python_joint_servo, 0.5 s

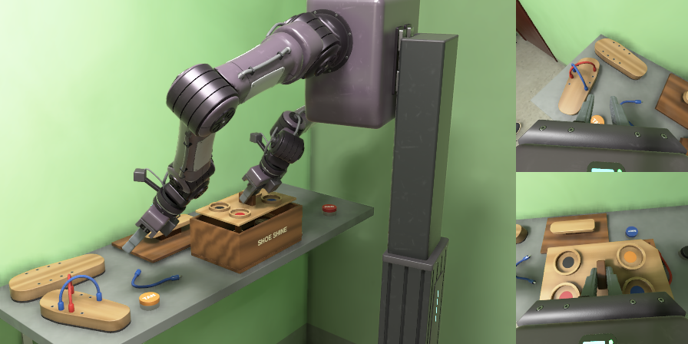R joints 37 29 -91 116 -31 -95 -49, 352 -29 152, 62 -12 -77, -19 -98 0, 15. L joints 41 80 -92 119 3 -52 -77, 434 350 150, 63 21 -75, 32 -95 0, 29. Torso joints 890. Base. Camera -423 1340 729, 45 -84 -31, -88 -48 0
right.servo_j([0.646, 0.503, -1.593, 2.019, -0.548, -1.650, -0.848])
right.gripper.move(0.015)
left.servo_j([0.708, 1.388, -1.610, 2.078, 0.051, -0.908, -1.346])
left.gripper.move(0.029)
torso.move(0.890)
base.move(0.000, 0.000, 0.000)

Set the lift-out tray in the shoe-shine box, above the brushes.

right.servo_j([0.658, 0.498, -1.613, 2.004, -0.548, -1.637, -0.830])
right.gripper.move(0.007)
left.servo_j([0.708, 1.388, -1.610, 2.078, 0.052, -0.907, -1.347])
